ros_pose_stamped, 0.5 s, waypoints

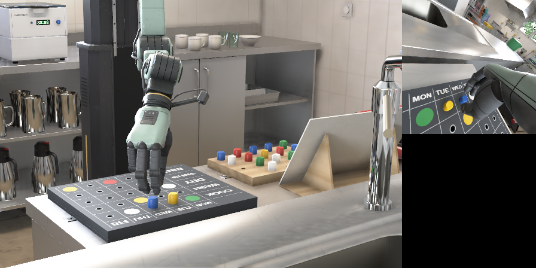R 654 -323 55, 1 0 -100, 64 -77 0, 30, tips 19 31 149, 31 80 150, 8 81 150, -13 49 74. Camera 1855 -1032 511, -80 55 -24, 57 82 1
pose: {position: {x: 0.6539, y: -0.3231, z: 0.0547}, orientation: {x: 0.940, y: 0.341, z: 0.003, w: 0.001}}
gripper: {position: 0.0301}
thumb: {thumb_x: 0.0188, thumb_y: 0.0314, thumb_z: 0.1485}
index: {index_x: 0.0307, index_y: 0.0802, index_z: 0.1498}
middle: {middle_x: 0.0079, middle_y: 0.0810, middle_z: 0.1497}
ring: {ring_x: -0.0134, ring_y: 0.0490, ring_z: 0.0739}

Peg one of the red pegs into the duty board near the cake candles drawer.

pose: {position: {x: 0.5730, y: -0.1377, z: 0.0684}, orientation: {x: 0.940, y: 0.341, z: 0.001, w: 0.000}}
gripper: {position: 0.0309}
thumb: {thumb_x: 0.0190, thumb_y: 0.0309, thumb_z: 0.1486}
index: {index_x: 0.0307, index_y: 0.0806, index_z: 0.1498}
middle: {middle_x: 0.0079, middle_y: 0.0819, middle_z: 0.1498}
ring: {ring_x: -0.0134, ring_y: 0.0480, ring_z: 0.0790}
